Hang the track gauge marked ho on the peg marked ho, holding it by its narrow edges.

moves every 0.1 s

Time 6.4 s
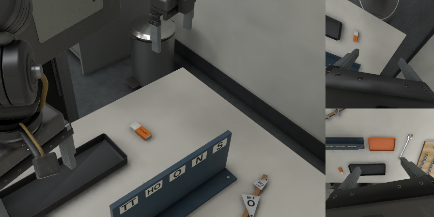C544 R455625334500600500438500422110e396550353 L507637449500600500562500578110e521533502

hold
L502501497500496500500
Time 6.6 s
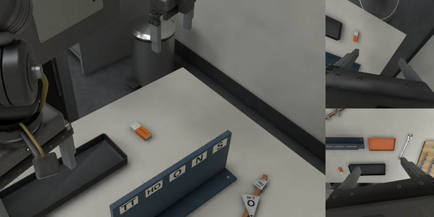C544 R455625334500600500438500422110e396550353 L507637449500600500562500578110e521533502

L505502493500489500500
L511505484499475501500
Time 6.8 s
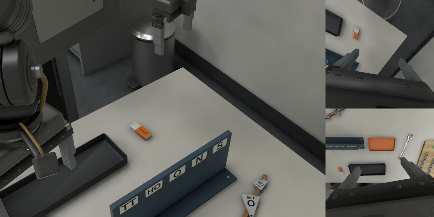C544 R455625334500600500438500422110e396550353 L508638447500600500553500585110e522533501

L518508474498460502500
L523509467498450503500e513517481
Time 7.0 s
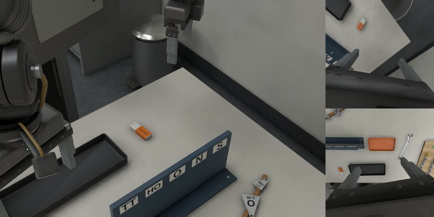C544 R455625334500600500438500422110e396550353 L512640440498600498523502597110e524536498

L524509465499447503500
L523507465499448503500
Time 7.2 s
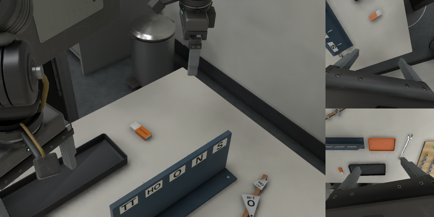C544 R456625334500600500438500422110e396550353 L517642433497600497485502599110e527540494

L524507464499447503500
L525507464499447504500
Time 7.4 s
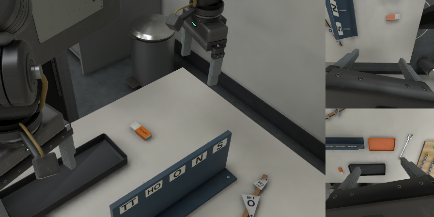C544 R455625334500600500438500422110e396550353 L522643425496600495448502585110e530545489

L525507464499448504460
L524507465500449505460
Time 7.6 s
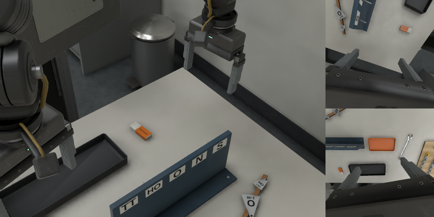C544 R455625334500600500438500422110e396550353 L526644420495600494426500567110e532550485

L523507465501448505460
L523507465501448505460
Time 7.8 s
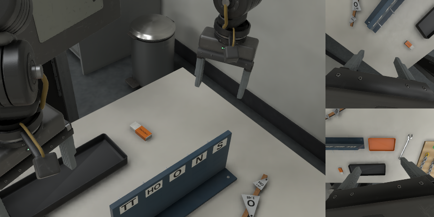C544 R455625334500600500438500422110e396550353 L533646411493599492404495527076e534556480

L523508466501448506460
L522510467501448506471
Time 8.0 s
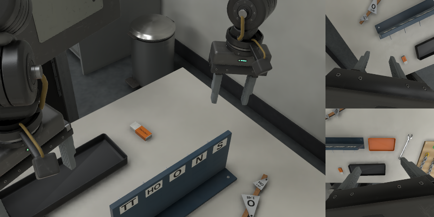C544 R455625334500600500438500422110e396550353 L537648403491599490401490489047e534562474

L521511469501448507500
L520512470502448507500
